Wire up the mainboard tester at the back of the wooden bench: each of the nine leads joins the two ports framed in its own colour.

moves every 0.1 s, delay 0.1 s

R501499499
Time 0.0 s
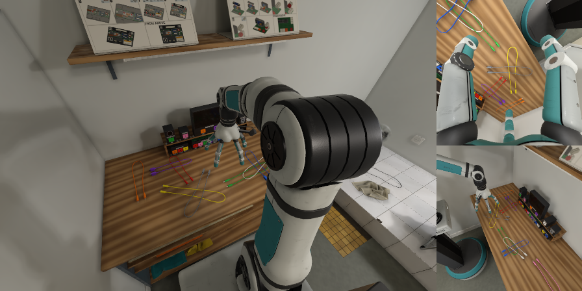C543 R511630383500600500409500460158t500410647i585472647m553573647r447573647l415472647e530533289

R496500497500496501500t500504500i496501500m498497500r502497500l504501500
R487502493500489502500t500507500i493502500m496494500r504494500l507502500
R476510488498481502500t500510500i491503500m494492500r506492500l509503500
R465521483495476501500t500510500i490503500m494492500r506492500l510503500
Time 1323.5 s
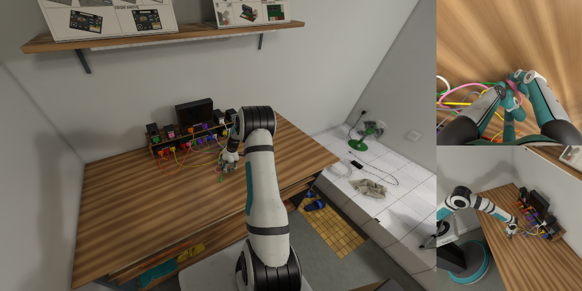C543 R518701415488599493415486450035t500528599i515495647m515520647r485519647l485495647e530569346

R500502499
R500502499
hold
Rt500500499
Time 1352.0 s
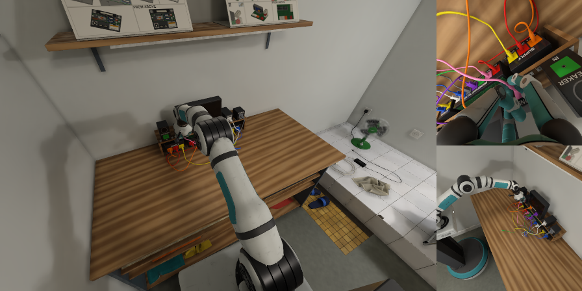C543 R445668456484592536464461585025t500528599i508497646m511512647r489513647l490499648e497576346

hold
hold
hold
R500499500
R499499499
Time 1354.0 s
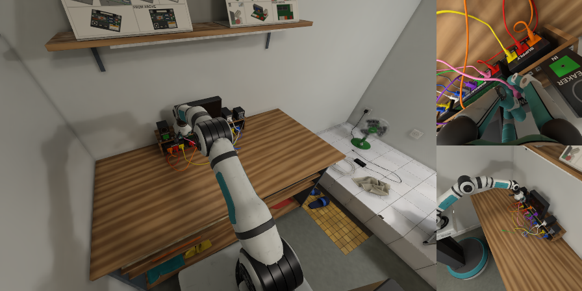C543 R444668456484592536464461585025t500528599i508497646m511512647r489513647l491498648e496577347

R500499503i498502501l507497495
R500499503i497504498r507499497l508499494
R500499503i495506496m489499496r507500498l509502494
R500498503i494507494r506501499l509505495
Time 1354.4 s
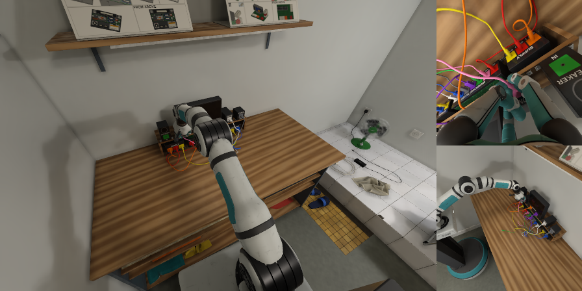C543 R444668457484592535464461585023t500528600i509496649m512510646r490510646l492495646e496579347

R500498503
R500498504
R500499504
R500499504i498503499l501503501
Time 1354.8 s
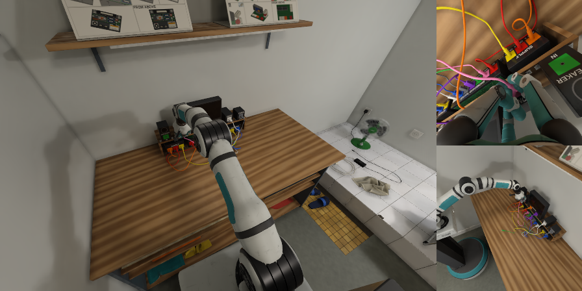C543 R444667458484592535464462585022t500528600i509495647m512509645r489510646l492495646e496580348

R500498504i496505498l501506501
Ri495507497l502508500
Ri494510496m490501498l505511497
Ri493512495r508502499l508511494
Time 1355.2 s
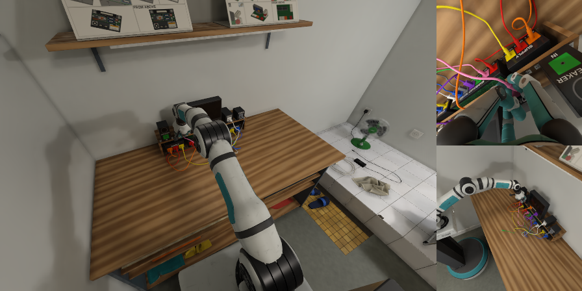C543 R443668459484592535464462585022t500528600i509495648m511508645r488510646l489496650e495581349

Ri492513493l509510492
hold
hold
R500498503
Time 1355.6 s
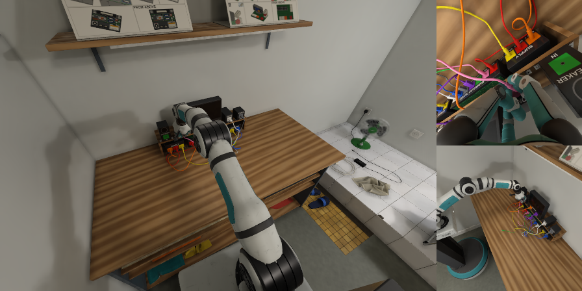C543 R443668459484592535464462585023t500528600i509497648m511509645r488511646l489498649e495581349

R500497504
R499497504
R499497505
R499497505
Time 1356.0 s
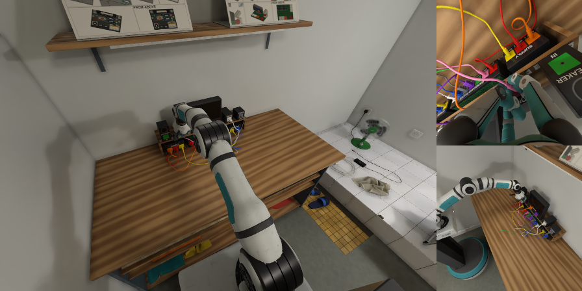C543 R443668459484592535464462585023t500528600i508497647m511509645r488511647l489498648e495582349

R500497505
hold
R500497504
Ri498502498l507499496
Ri497503497l510498494
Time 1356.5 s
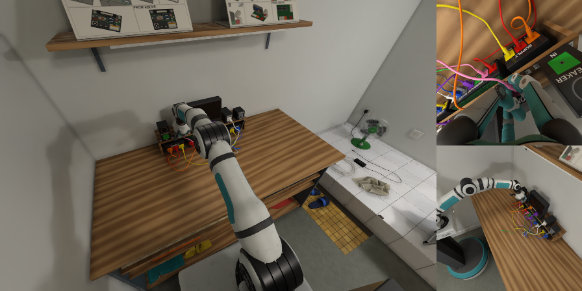C543 R443668460484592535464462585023t500528600i509497648m510509645r488511647l489498648e495582349

Ri496504496l514499492
Ri494507495m490503499l516502490
Ri492511494m490504499l518505489
R502498500i490513493l520508487
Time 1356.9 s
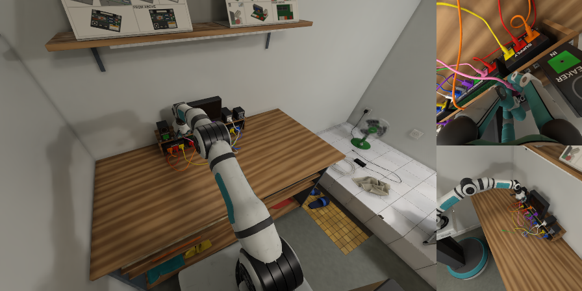C543 R443668460484592535464461585021t500528600i510494647m511507645r489510646l490494648e495583349

R503498497
R504498495
R504498495
hold
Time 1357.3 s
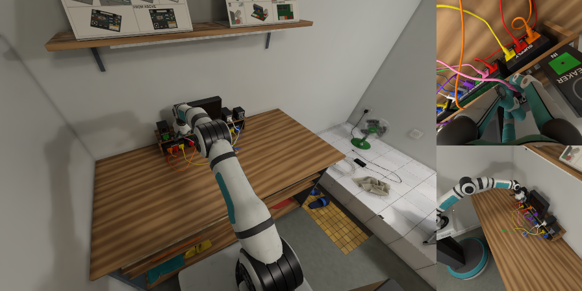C543 R443668459484592536464461585025t500528600i510499648m512511646r489513647l492497647e496580348

hold
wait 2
Ri511497501m505506500r497504500l489496501
Ri511496501m507510500r495507500
Ri511496501m507509499r493509500l489496501
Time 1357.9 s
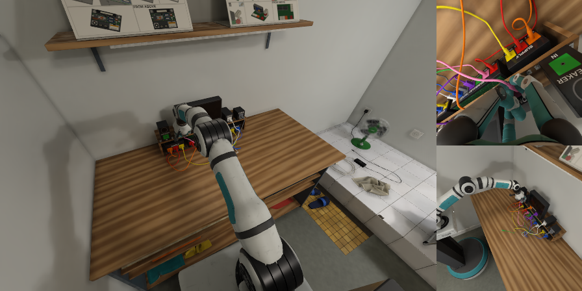C543 R444668458484592536464461585027t500528600i510500647m512513647r489515648l492499646e496579347

Ri509496500m505508499r496506500l489496500
Ri503498500m502505501r500500499
Ri500499500m500505504r503496500l497499500
Ri498500500m496501503r505493500
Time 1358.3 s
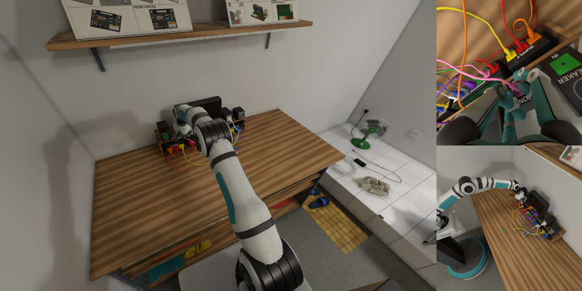C543 R444668458484592536464461585038t500528600i522495648m517519644r484522647l479494646e496579347

Rm492499502r503496500
Rm491499502r501499500
Rm493499501
Rm497499500r499502500
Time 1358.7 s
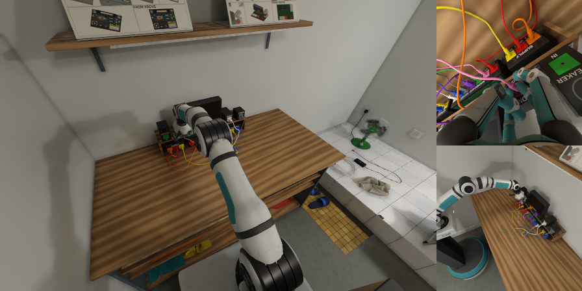C543 R444667458484592536464461585031t500528600i521495648m512518648r488517648l478493647e496579347

Rm501500498
R502499499m507503498
R503495497m511506499
R503489495m510505498
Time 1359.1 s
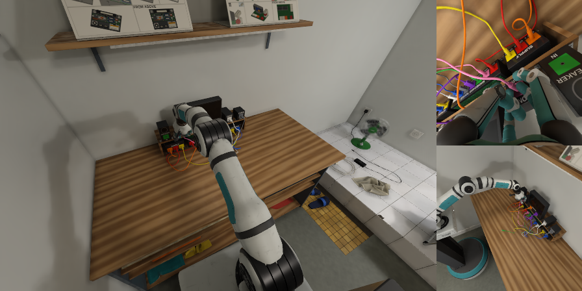C543 R444667458484592536464461585033t500528600i521495648m515518647r487519648l478493647e496579347

R504481493m501501500
R505478490m496498500
R507473487i500499500m494498501r499501500
R509472484499499500500i500498499r499501499
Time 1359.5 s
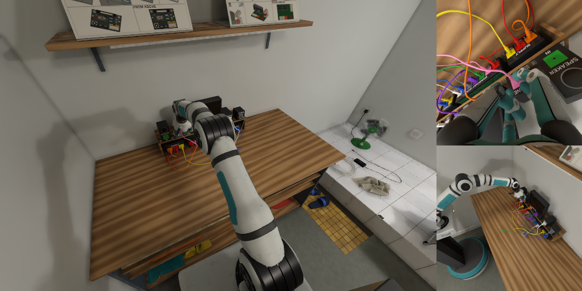C543 R445660454484592536464461585036t500528600i521495648m518520647r487519648l478493647e497573344

R511474482499495499500m497500500
R512480481498490499500
R515484478498485499500i501499500
R519487476498482498500
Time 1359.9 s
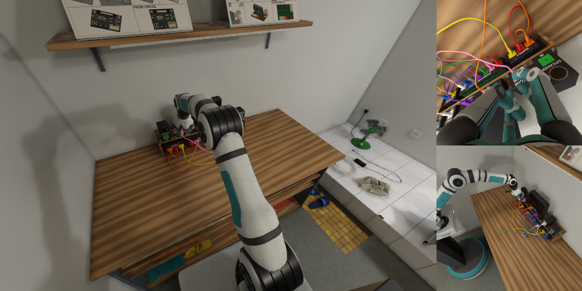C543 R449650447482593532455463581035t500528600i520494647m515520647r486520647l478493647e501563338

R524490473498479498500
R527494471497477498500
R531497470497475498500
R533501468497473498500
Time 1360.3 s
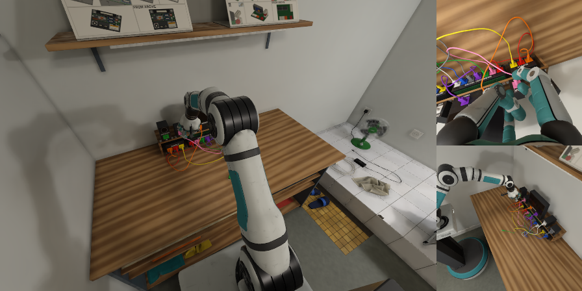C543 R459647435475594523430466563035t500528600i521493647m514520647r486520647l478493647e508553332

R536506468498472497500
R538510468498470497500
R540514470498469496500
R541518471499468496500
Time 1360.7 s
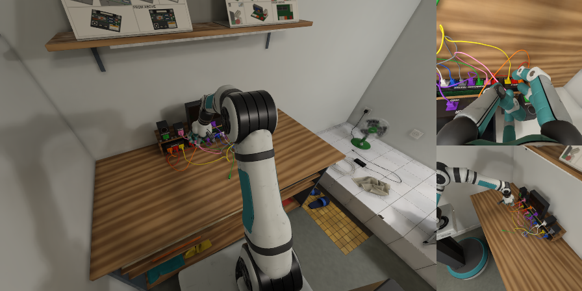C543 R472649422472595511411470534035t500528600i521493647m514520647r486520647l478493647e515547326

R540521473499468496500
R539524476500468496500
R538527480501468496500
R537529484501468496500
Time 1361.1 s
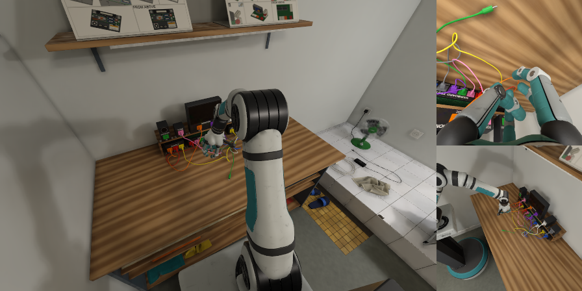C542 R497662412477597496404476483035t500528600i521493647m514520647r486520647l478493647e528547329

R535530488501468496500
R532531490501469496500
R528530494502470497500
R525530498503471497500
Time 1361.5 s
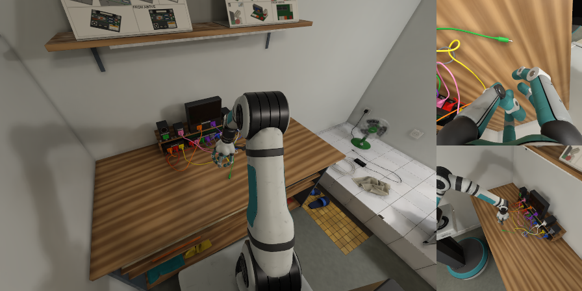C542 R512675407485598489422481441035t500528600i521493647m514520647r486520647l478493647e531550333

R522529501503473497500
R519527503503475498500
R516524504503477498500
R513521505503479498500
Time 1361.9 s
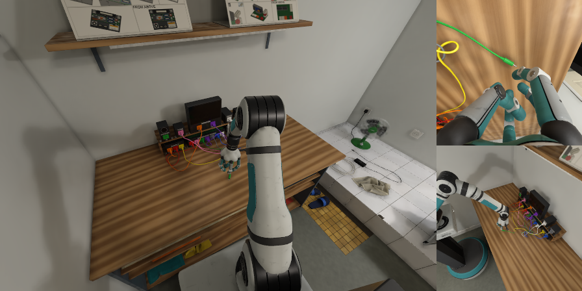C542 R520686408492599488447486417035t500528600i521493647m514520647r486520647l478493647e532556340

R509516504502482499500
R507512503502485499500
R504507502501490499500
R502503501501495500500
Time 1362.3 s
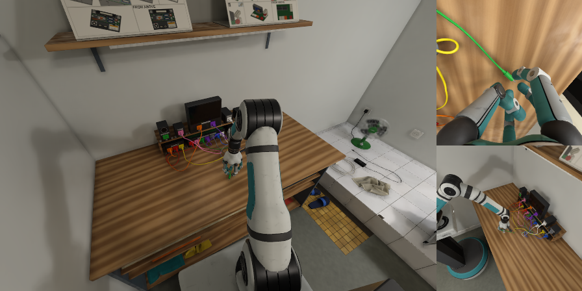C542 R525694410497599490472489405035t500528600i521493647m514520647r486520647l478493647e532560344

R501501500501498500500
hold
hold
hold
R499502501500499500500
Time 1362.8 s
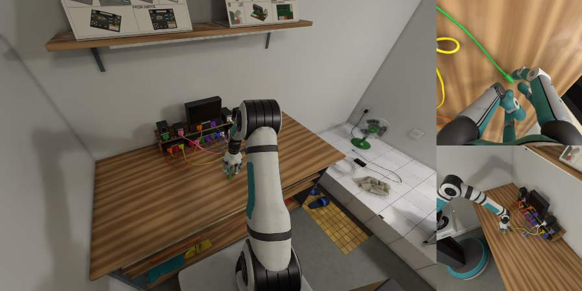C542 R525695410498600490476490403035t500528600i521493647m514520647r486520647l478493647e532561345

R497506502
R497510503499498501500
R498511502
R499510501500499500500
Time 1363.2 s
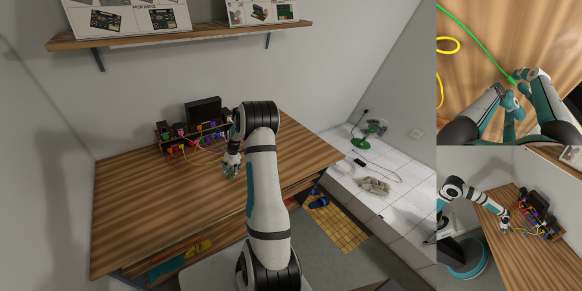C542 R524697411498599490477490403035t500528600i521493647m514520647r486520647l478493647e532563346

R499508500
R500506500
R501504500
R501502499
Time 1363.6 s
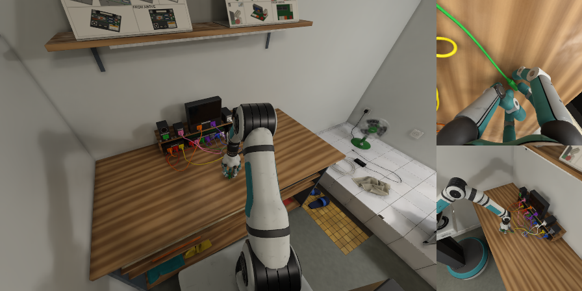C542 R524702412498599489479489403035t500528600i521493647m514520647r486520647l478493647e531566348

hold
R500500499
hold
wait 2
Ri495502500m497496500r503496500l505501500
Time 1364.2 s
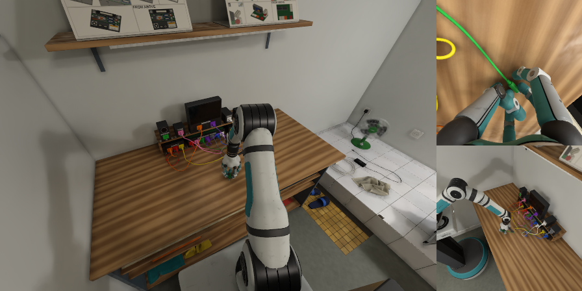C542 R524703412498599490479489403035t500528600i521493647m514520647r486520647l478493647e531566349

hold
Rm497496500r503496500l505501500
Ri495502500m497496500r503496500l505501500
Rm497496500r503496500l504501500
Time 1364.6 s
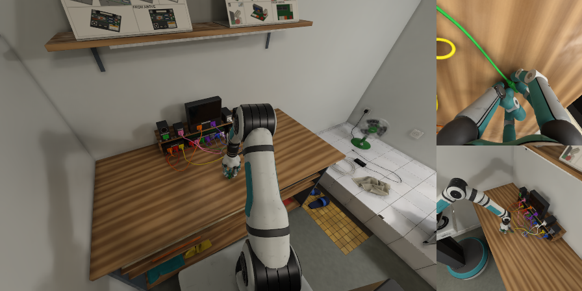C542 R524703412498599490479489403029t500528600i517495647m512517647r488516647l483494647e531566349

Rm497496500r503496500
Rt500500499m497496500r503496500
Rm496496500r503496500
Rm494495498r505496499
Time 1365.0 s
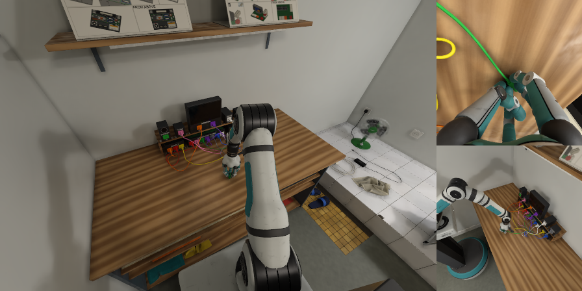C542 R524703412498599490479489403025t500528600i514496647m511513648r490513648l486495647e531566349

Rm492495496r507496498
Rm493497497r508497496
hold
hold
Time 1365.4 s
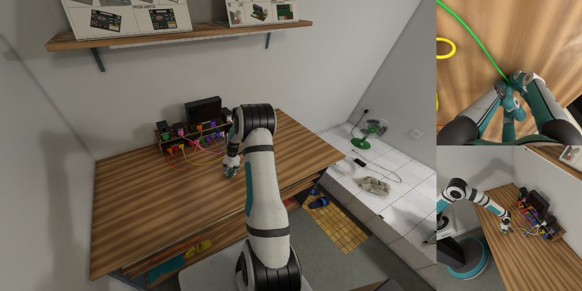C542 R524703412498599489479489403021t500528599i514496647m510510648r490510648l486495647e531566349

hold
R501499499
R501498499
R500497499
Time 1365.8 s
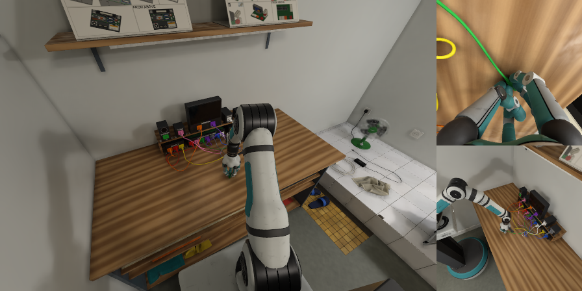C542 R524703412498599490479489403021t500528599i514496647m510510648r490510647l486495647e531566349

R500496499
R500496499
R501495500
R501494500
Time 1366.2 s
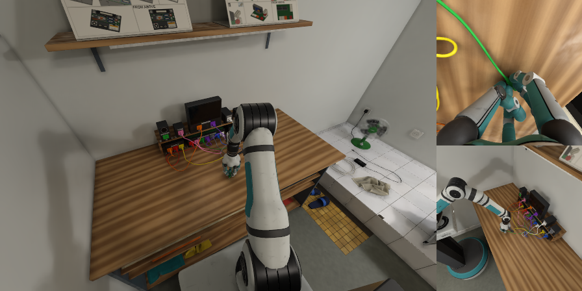C542 R524701412498599490479489403022t500528599i514496647m510510648r490510647l486495647e531565348

R500493499
R500493499
R500494499
R501496499
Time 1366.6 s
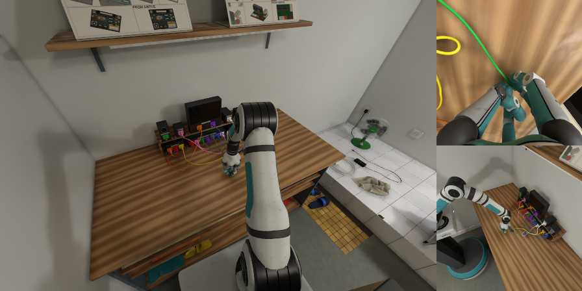C542 R524699412498599490479489403022t500528599i514496647m510510648r490510647l486495647e532564347

hold
hold
R500499500
hold
R497498497500502500500
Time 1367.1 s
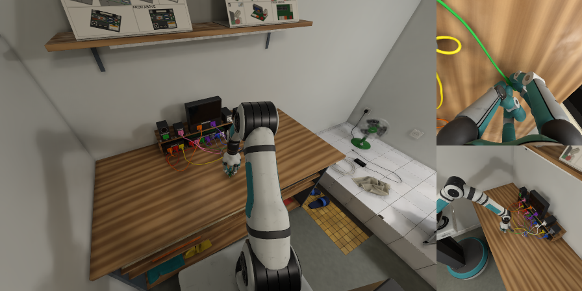C542 R524698412498599490479489403022t500528599i514496647m510510648r490510647l486495647e532563347

R493497495500504500500
R489496494500505500500
R487495494500505500500
R484495495500505500500
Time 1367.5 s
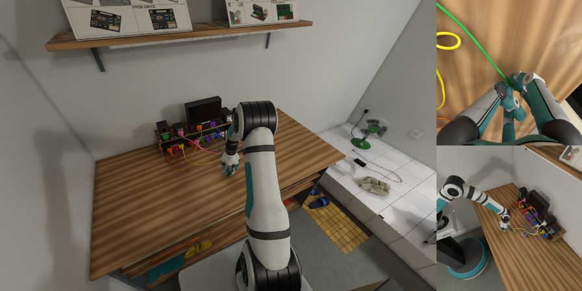C542 R522698411497599490475489404022t500528599i514496647m510510648r490510647l486495647e530562346

R481495496500506500500
R479496497500507500500
R476496498500507501500
R473496499500508501500
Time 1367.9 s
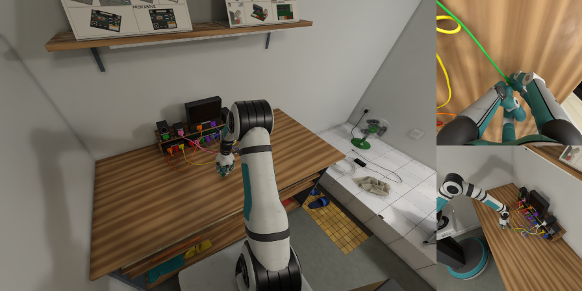C542 R514696409497599490467489406022t500528599i514496647m510510648r490510647l486495647e527561344

R471496499500508500500
R470497500500508500500
R470497501500508500500
R469497501500508501500
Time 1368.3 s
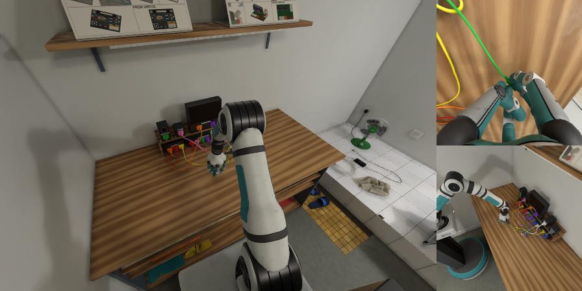C542 R502695409496599490456489411022t500528599i514496647m510510648r490510647l486495647e521562344

R469497501501508501500
R470498501501507500500
R471498500500507500500
R474499499500507501500
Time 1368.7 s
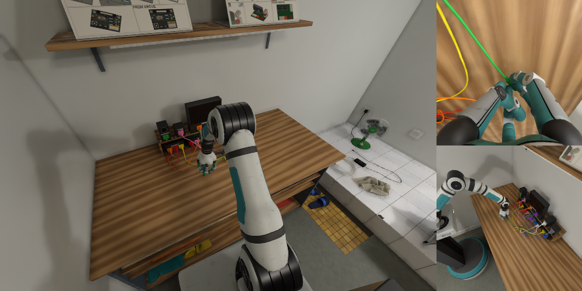C543 R483692407494599492445490417022t500528599i514496647m510510648r490510647l486495647e509562340

R476498500500507501500
R478498499500506500500
R481498498500505500500
R484499497500504501500
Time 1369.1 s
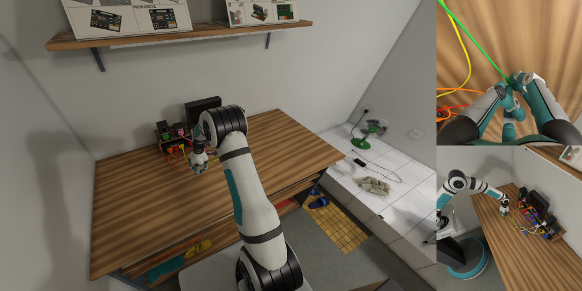C543 R470692407493599492436490424022t500528599i514496647m510510648r490510647l486495647e504563340

R488499497500504501500
R493499498
R498499499500501500500
hold
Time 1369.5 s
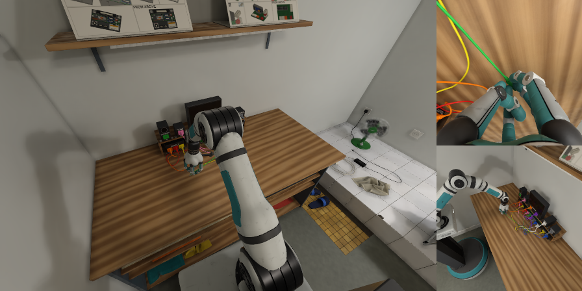C543 R464692406492599493432489427021t500528599i514496647m510510648r490510647l486495647e501564340

hold
hold
R498499498
R495499496
R491499493
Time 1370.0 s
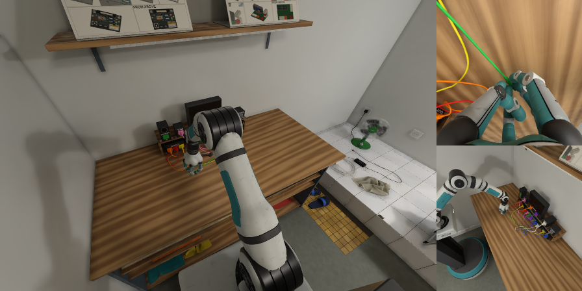C543 R464692406493599492432489428021t500528599i514496647m510510648r490510647l486495647e501564340

R489499491500501500500
R487499491
R487499491500501500500
R487499491
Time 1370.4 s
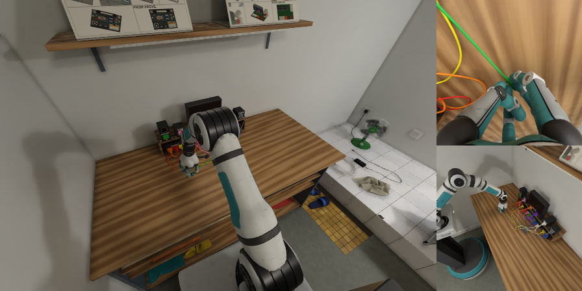C543 R458692403493599493431490428021t500528599i514496647m510510648r490510647l486495647e499564338

R487499490
R488499491500501501500
R490499493
R495499496
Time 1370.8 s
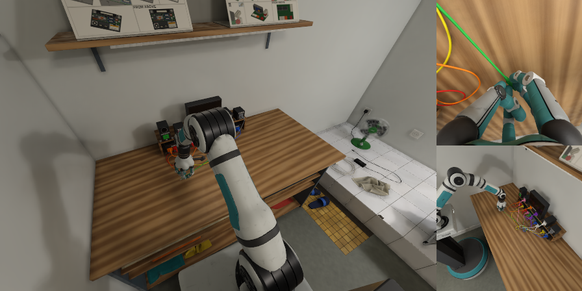C543 R452692399492599493430489429021t500528599i514496647m510510648r490510647l486495647e496563336

R499499498
hold
R501499499500500500500
hold
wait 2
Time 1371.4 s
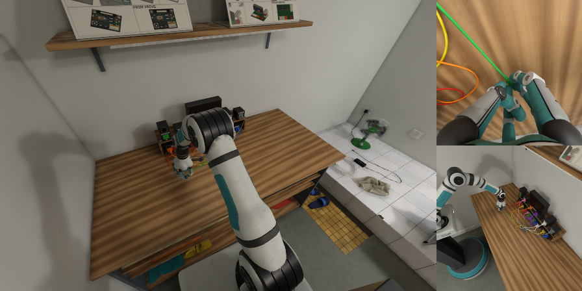C543 R451692399492599493430489429021t500528599i514496647m510510648r490510647l486495647e495563336

R499499498
R495499496
R491499493500501500500
R489499492
R488499491500501500500
